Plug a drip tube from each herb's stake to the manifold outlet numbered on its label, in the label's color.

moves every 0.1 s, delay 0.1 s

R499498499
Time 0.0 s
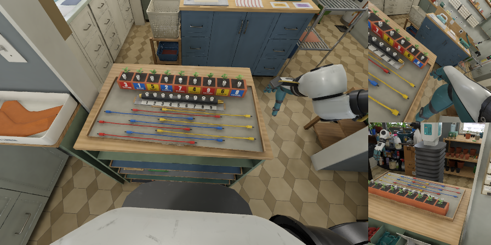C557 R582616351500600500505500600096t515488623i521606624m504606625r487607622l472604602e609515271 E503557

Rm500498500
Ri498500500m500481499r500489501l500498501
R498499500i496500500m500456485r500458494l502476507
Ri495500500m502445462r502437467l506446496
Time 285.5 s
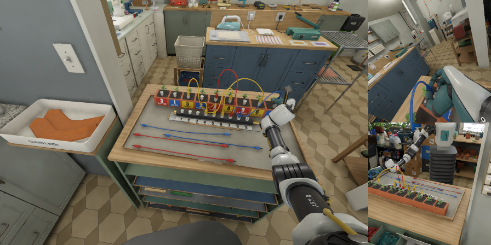C546 R622628417491540591600503509002t518534606i519557608m507546562r490543555l478542550e574607296 E488545

R500496498
hold
R499497498
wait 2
R499501498497500498500
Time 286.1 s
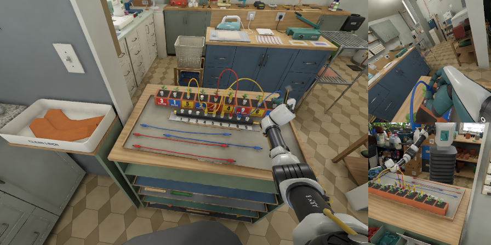C546 R622628417491540591600503509002t518534606i519557608m507546562r490543555l478542550e575607296 E488545

R499503498495500496500
R499502498496500497500
R499501498
R499501499
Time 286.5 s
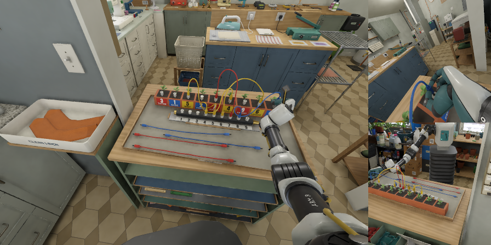C546 R622630417492545589600500509002t518534606i519557608m507546562r490543555l478542550e574607297 E488545

R499501499
R499501498
R499503498
Rt501510495i501489493r500500501l500499501
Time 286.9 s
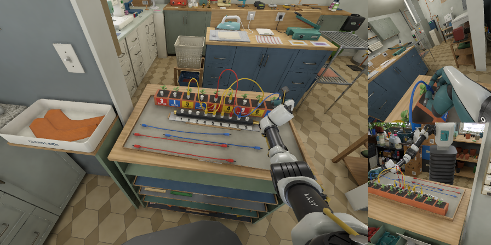C546 R622631417492545589600500509002t518534606i519557608m507546562r490543555l478542550e573607297 E488545

Rt502512494i502487492
Rt502514493i503485490
Rt502516491i504484488
Rt502518490i504482487
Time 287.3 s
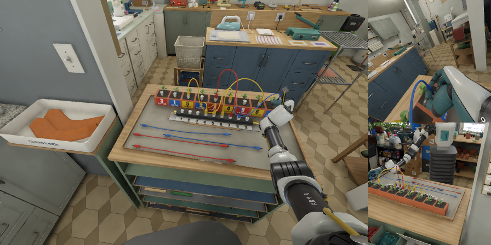C546 R622631418492545589600500509002t519535606i518557607m507546562r490543556l478542551e573606298 E488545

Rt502520488i505480485
R498503498
R497506498t502520489
R497508497
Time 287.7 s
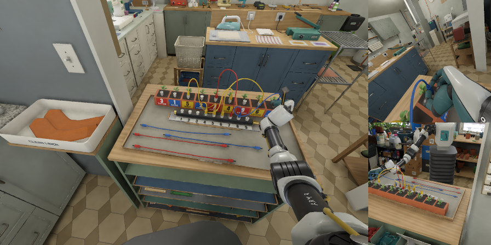C546 R622631418492545589600500509001t519535606i519557607m507546562r490543556l478541551e573606298 E488545

R497507497
hold
hold
R497503498t500515492i503484489
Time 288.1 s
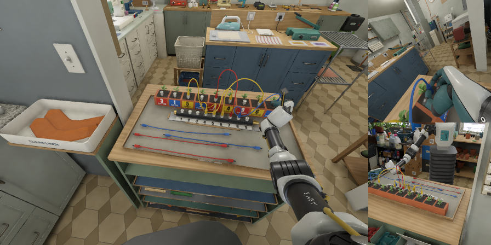C546 R623632418492544589600499509001t520536606i518558607m507546562r490543556l478541551e573606299 E488545

R496500498t500505498i501494497
R496499498t500499500i500501500
R498497498t500496501i499503500
R499494498
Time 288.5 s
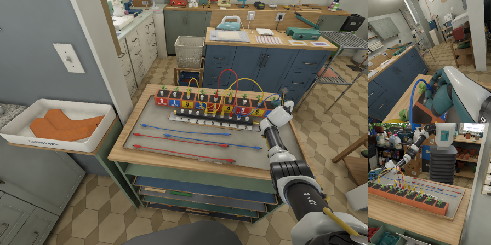C546 R622632418492545589600500509002t520535606i519559608m507546562r490543556l478541551e573606298 E488545

R500489497
R500486497t500500499
R500487497t499500499i499501500m500499503r500499502l501499502
Rt499500500i500502500m500499506r500497504l501498503
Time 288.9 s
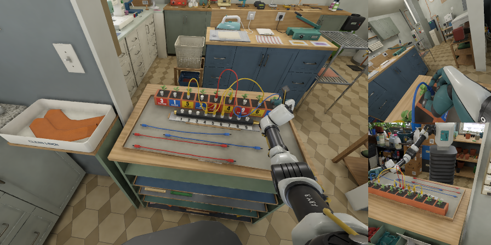C546 R622630417492545589600500509006t520532606i518561608m507546562r490543556l478541551e574607296 E488545

Rt499499500r500498506l501498505
Rt499499501i500501500m500500506r500499503l500500504
R499497499m500500505r500500502l501500502
Rt499505500i500495500m499499506r500500505l501500504
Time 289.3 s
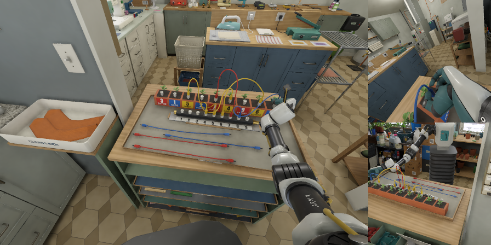C546 R622628417492545589600500509007t519531606i518563608m507544569r490540561l478539556e574607296 E488545

Rt499505500
hold
Ri501495500r500500501
Rt500496500i501495500
